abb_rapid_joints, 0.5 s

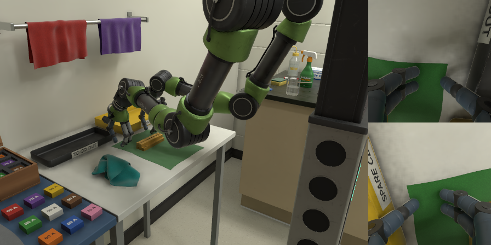R joints -11 17 87 -12 -65 -162, 629 -133 23, 0 0 -100, -100 9 0, 29, tips 0 -24 145, 12 23 146, -12 23 146. L joints -21 22 79 -16 -64 -155, 639 39 24, 0 0 -100, 100 3 0, 30, tips 0 24 145, 12 -23 147, -12 -23 147. Torso joints 660. Base. Camera -188 822 549, 52 -77 -37, -83 -56 2
T_ROB_R: MoveAbsJ [-11.2,16.6,87.0,-11.6,-65.1,-162.1], vmax, fine, tool0;
T_ROB_R: g_MoveTo 29.3;
T_ROB_R: Set_thumb [0.0,-23.6,145.2];
T_ROB_R: Set_index [11.5,22.8,146.4];
T_ROB_R: Set_middle [-11.5,22.8,146.4];
T_ROB_L: MoveAbsJ [-20.9,22.0,79.2,-16.3,-64.2,-155.2], vmax, fine, tool0;
T_ROB_L: g_MoveTo 29.7;
T_ROB_L: Set_thumb [0.0,24.0,145.1];
T_ROB_L: Set_index [11.5,-22.8,146.8];
T_ROB_L: Set_middle [-11.5,-22.8,146.6];
Set_torso [660.4];
Set_base [0.0,0.0,0.0];

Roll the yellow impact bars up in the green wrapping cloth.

T_ROB_R: MoveAbsJ [-11.4,16.5,85.8,-11.8,-63.7,-161.7], vmax, fine, tool0;
T_ROB_R: g_MoveTo 29.7;
T_ROB_R: Set_thumb [0.0,-23.7,145.3];
T_ROB_R: Set_index [11.5,22.5,146.6];
T_ROB_R: Set_middle [-11.5,22.5,146.6];
T_ROB_L: MoveAbsJ [-20.8,21.9,77.9,-16.4,-62.8,-154.9], vmax, fine, tool0;
T_ROB_L: g_MoveTo 29.6;
T_ROB_L: Set_thumb [0.0,23.5,145.5];
T_ROB_L: Set_index [11.5,-22.4,146.3];
T_ROB_L: Set_middle [-11.5,-22.6,146.9];
Set_base [0.0,0.2,0.0];
